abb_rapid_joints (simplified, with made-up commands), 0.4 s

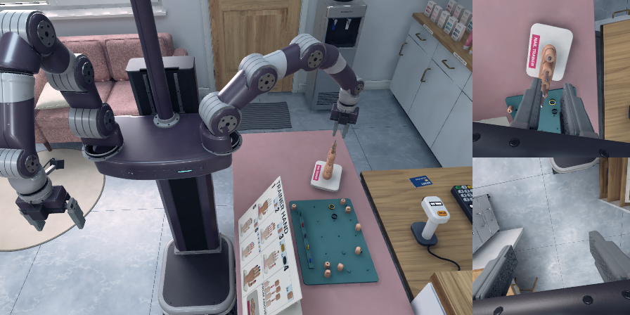R joints 9 2 17 123 0 39 -9, 340 -230 409, 0 0 -100, 0 100 0, 94. L joints 113 52 16 67 0 45 -135, -133 651 255, 0 0 -100, 38 93 0, 27. Torso joints 899. Base. Camera 834 220 1105, -71 1 -70, 4 100 -3
T_ROB_R: MoveAbsJ [8.6,1.8,16.6,122.6,0.0,39.1,-8.6], v10, fine, tool0;
T_ROB_R: g_MoveTo 94.0;
T_ROB_L: MoveAbsJ [112.7,51.8,16.3,67.4,0.0,44.6,-134.8], v10, fine, tool0;
T_ROB_L: g_MoveTo 26.6;
Set_torso [899.1];
Set_base [0.0,0.0,0.0];

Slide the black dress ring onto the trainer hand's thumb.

T_ROB_R: MoveAbsJ [8.6,1.7,16.6,122.6,0.0,39.1,-8.7], v10, fine, tool0;
T_ROB_L: MoveAbsJ [102.3,45.3,22.1,76.8,0.8,36.1,-124.9], v300, fine, tool0;
T_ROB_L: g_MoveTo 29.6;
Set_base [0.0,0.1,0.0];
